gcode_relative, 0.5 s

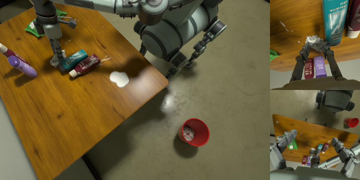R 410 -189 1033, 0 0 -100, 0 100 0, 116. L 738 -138 776, 37 -4 -93, 9 100 0, 38. Camera 694 383 1267, -20 -29 -94, -76 65 -5

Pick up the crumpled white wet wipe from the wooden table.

T2 G91 G1 X0.1 Y-0.1 Z-7.1
